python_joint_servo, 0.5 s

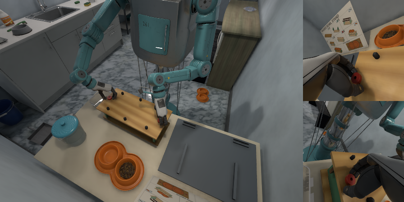R joints 58 18 -74 47 99 -82 -110, 444 -132 145, 1 0 -100, -65 76 0, 34, tips 15 22 125, 22 71 125, 4 72 126. L joints 11 14 -30 101 -20 -95 77, 423 226 145, 0 0 -100, -64 -77 0, 34, tips 15 -22 125, 21 -71 126, 4 -72 126. Torso joints 460. Base. Camera 789 424 787, -54 -37 -76, -53 85 -3
right.servo_j([1.013, 0.308, -1.291, 0.817, 1.731, -1.426, -1.924])
right.gripper.move(0.034)
right.move_thumb(0.015, 0.022, 0.125)
right.move_index(0.022, 0.071, 0.125)
right.move_middle(0.004, 0.072, 0.126)
left.servo_j([0.196, 0.238, -0.523, 1.759, -0.345, -1.653, 1.344])
left.gripper.move(0.034)
left.move_thumb(0.015, -0.022, 0.125)
left.move_index(0.021, -0.071, 0.126)
left.move_middle(0.004, -0.072, 0.126)
torso.move(0.460)
base.move(0.000, 0.000, 0.000)

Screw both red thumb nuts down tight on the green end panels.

right.servo_j([0.996, 0.331, -1.284, 0.868, 1.727, -1.392, -1.854])
right.gripper.move(0.024)
right.move_thumb(0.015, 0.028, 0.125)
right.move_index(0.022, 0.067, 0.125)
right.move_middle(0.004, 0.067, 0.126)
left.servo_j([0.194, 0.266, -0.529, 1.764, -0.319, -1.607, 1.308])
left.gripper.move(0.022)
left.move_thumb(0.015, -0.028, 0.125)
left.move_index(0.021, -0.065, 0.126)
left.move_middle(0.004, -0.066, 0.126)
